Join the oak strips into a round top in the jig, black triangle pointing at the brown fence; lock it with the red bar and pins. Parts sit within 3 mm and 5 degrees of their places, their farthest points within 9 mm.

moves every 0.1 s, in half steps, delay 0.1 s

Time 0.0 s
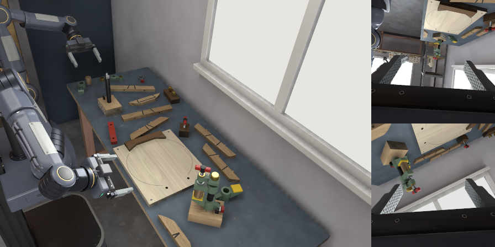C537 R463674413557552564448463577110e383613430 L397666575554551433577504564110e311613564

hold
R498494500 L498494500
R498482500e500482500 L498482500e500482500
R498466500e502464500 L500466500e502464500
R500452500e498456500 L500454500e500456500
R500446502e492458500 L498446502e498458498
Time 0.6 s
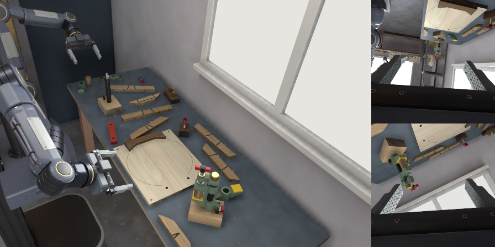C537 R463667413556552564448463577110e382606430 L397659575554551433577504564110e311607563

R498450500e496460501 L498450500e498460498
R498458500e500458500 L498460500e500460500
R500464500e502460500 L500464500e502460502
R500460502e502460500 L500462500e500460500
R498464500e504458501 L498466500e502460502
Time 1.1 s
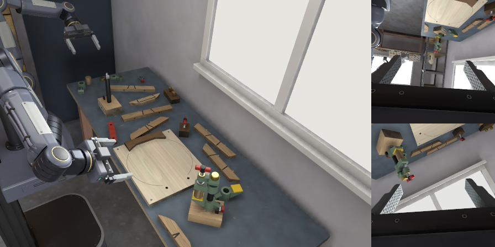C537 R463656413556552564448463577110e382596430 L397647575554551433577504564110e311596563

R498480500e508468500 L498480502e502468502
hold
hold
hold
hold
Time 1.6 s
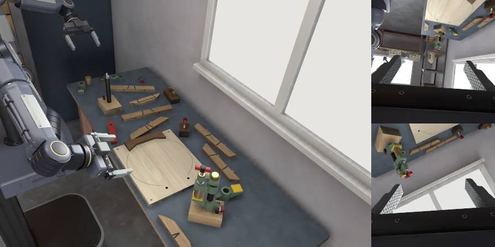C537 R463653413556552564448463577110e383591430 L397645575554551433577504564110e311592564

hold
R500500500
R506502501496500497500
R514506501491498494500
R524512501484496489500e513498505
R536518503479494485500e519496506
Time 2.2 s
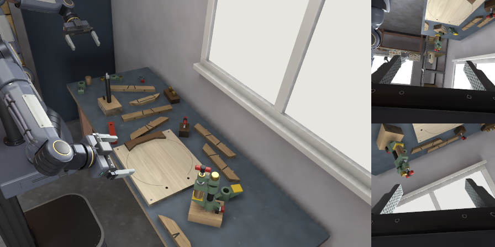C537 R466655413558554561445470578110e385591430 L397644575554551433577504564110e311592564

R544524503473494482500e521498506
R550528504468492479500e525498509
R554536503462490478500e527498510
R558542504455488478500e531498508
R560548504450488477500e535498509
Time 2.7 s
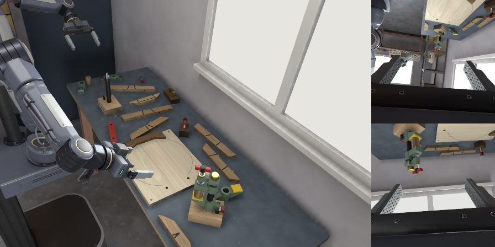C537 R481664414564560548436508576110e393591432 L397644575554551433577504564110e311592564

R557554502447486479500e537500510
R555562501442482482500e541504509 L498500500
R551570502438480485500
R542574503435478490500
R533576501434476494500
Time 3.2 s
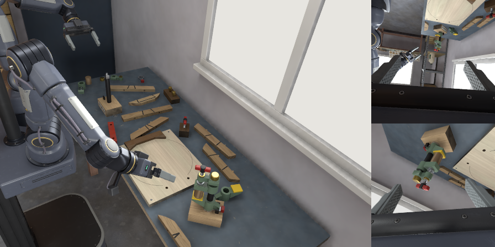C537 R496682415567570523429553546110e405592435 L397645575554551433577504564110e311592564

R520580500434474501500e546510503
R511582498435474507500e543514499
R503582496436476511500
R498578502439476516500
R490574500443478521500
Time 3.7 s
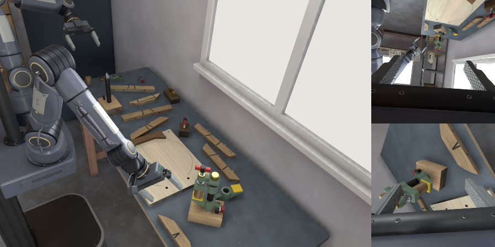C537 R499704415559580494420559492110e418596436 L397645575554551433577504564110e311592564

R482570500446480524500e550522504
R473560501450480524500e543522499
R466552497456482526500e539522500
R465544499460482526500e538522502
R463538501466482526500e534520503
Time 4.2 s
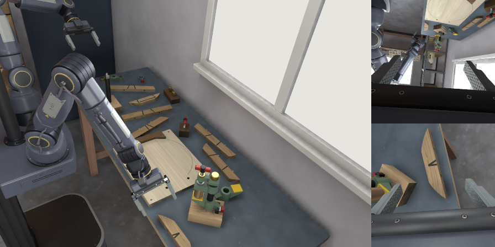C537 R492721415543583466414526456110e430602437 L397645575554551433577504564110e311592564

R469528502473484523500e526518501
R471522502477488522500e522516501
R475514501482492517500e516512501
R480510500487492512500e512508500
R488506500492496507500
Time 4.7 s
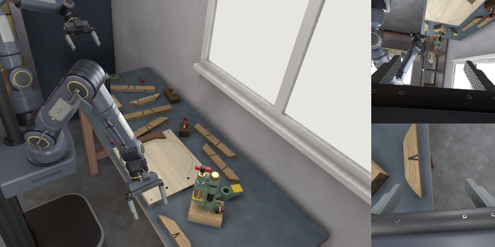C537 R485726416533582454418501443110e436606437 L397645575554551433577504564110e311592564

hold
hold
hold
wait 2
R496496497
hold
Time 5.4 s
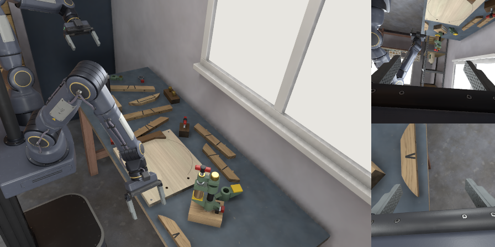C537 R485726416532582453418500443110e436606437 L397645575554551433577504564110e311592564

hold
hold
R520500492
R545502481500498500460
R572508470500498500460
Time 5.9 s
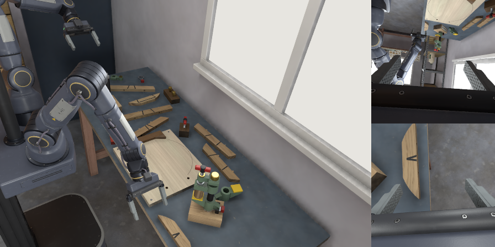C537 R490727414533582453418500443110e438608437 L397645575554551433577504564110e311592564

R589516463500500500460
R594528462
R583536466
R554542476500498498460
R525542489500498498472
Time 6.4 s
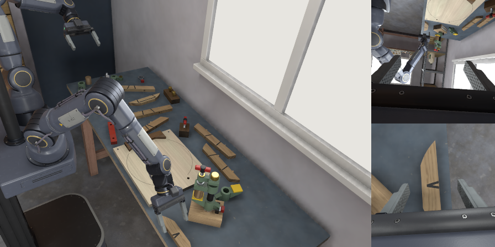C537 R512735405532582453418500443069e450621436 L397645575554551433577504564110e311592564

R505526497
hold
hold
hold
hold
hold
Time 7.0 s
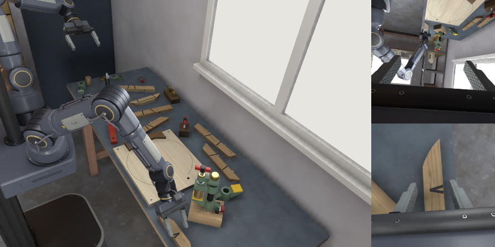C537 R512739404533582453418500442056e453624436 L397645575554551433577504564110e311592564

R498516502 L500508508504506503500
R498536502 L503518517509514506460
R500544502 L507528526514522509460
R500538500500502500460 L506534532518528512460
R496520499500502500460 L507538536520530512460
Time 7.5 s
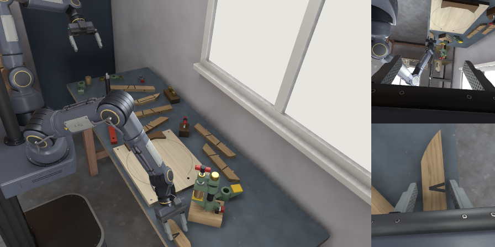C537 R513748405533582453418500443056e457630437 L399650581539561431585504552092e319593571

R496504499498500500460 L507538536520530510464
L506538538521532508500
R498498500500500500460 L508540539523532507500
R498498500500500498490 L510538539523530505500
R498498500500500498490 L510540541523530505500
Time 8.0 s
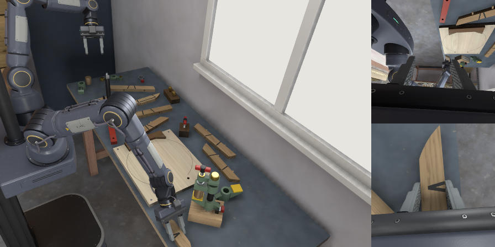C537 R513748405533582452418500443040e457631438 L402661591514577437597503525056e333597582

R498498500500500500490 L510540541523530505500
R498496500 L510540541524530503500
R498476500 L510538541524530501500
R495454503 L509540543525530499500
R481440523500494500500 L511540543523530497500
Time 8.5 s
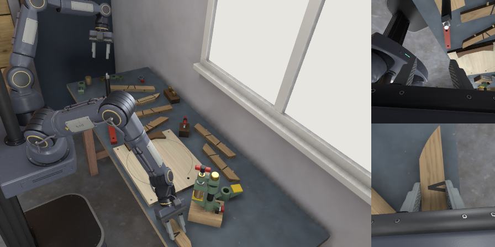C537 R512742405533582453418500442040e455627437 L406674604495590457600502494056e344602586

R464438544500486500500 L513540544523532497500
R452458566500478500500e461448508 L513540544523530497500
R441484580500474500500 L513542544524530495500
R437502585500474500500 L515542544524530493500
R439510587500472500500 L515540544524530491500
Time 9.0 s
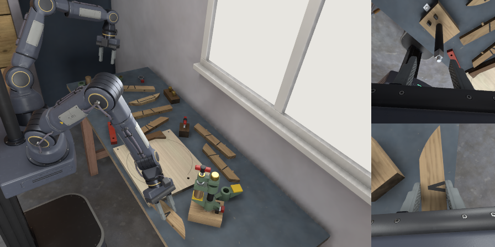C537 R500735423542582460431500428040e446615440 L410684615490597477595502469056e351606589

R443510588500470500500 L516542542522530490500
R448508593500470500500 L518542542521532488500
R457506597500468500500 L518542542521530488500
R464506603500464500500e513508517 L520542543521530486500
R473504601502464500500 L520542543520530484500
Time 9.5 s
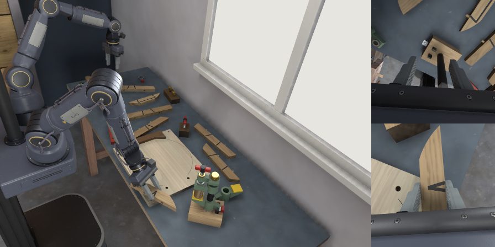C537 R487738449552581474456500410040e448615444 L416696627497600499582502443056e354608591

R480502598502464500500 L520542543520530484500
R486498597500462500500 L520542541518530483500
R492498596500462500500 L520542539516530483500
R495496595500464500500 L520544541516532481500
R493494593500464500500 L522544539517532479500
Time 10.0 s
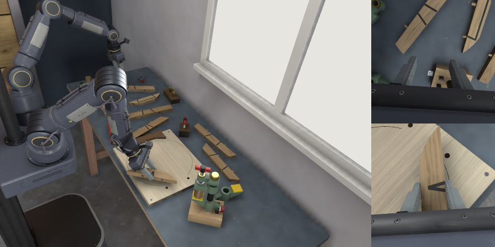C537 R484738476557582494489500401040e450616453 L422708638515598513562501422056e353613596

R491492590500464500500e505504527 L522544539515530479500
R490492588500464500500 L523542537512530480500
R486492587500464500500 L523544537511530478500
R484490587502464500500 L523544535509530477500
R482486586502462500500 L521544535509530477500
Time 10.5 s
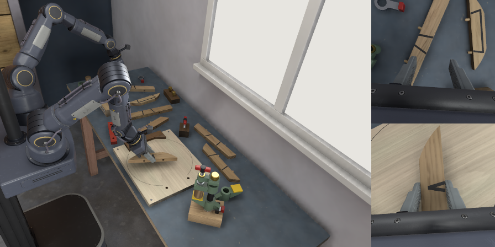C537 R481736500556582513523500403040e451617461 L429721649538591516537500407056e349624607

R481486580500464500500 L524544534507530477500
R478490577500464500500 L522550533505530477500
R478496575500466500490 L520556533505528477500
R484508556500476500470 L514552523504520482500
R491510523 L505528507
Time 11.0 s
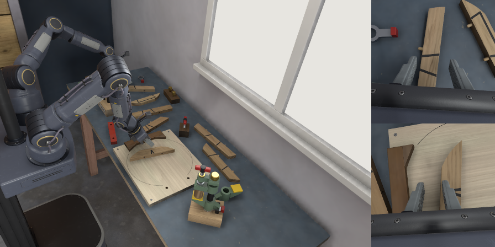C537 R476735521549582529551500414030e450617469 L434735658558581507513500401056e341647620

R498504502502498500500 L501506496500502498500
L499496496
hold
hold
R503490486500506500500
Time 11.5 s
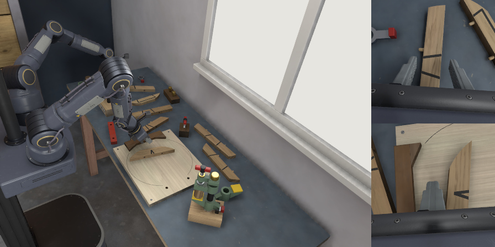C537 R476736521549582530552500415000e451617469 L434736658559580507512500401056e340649621

R508482473500510500540 L498498498
R511476459500516500540
R514472452500520500540
R511476457500518500540
R508486471500512500530
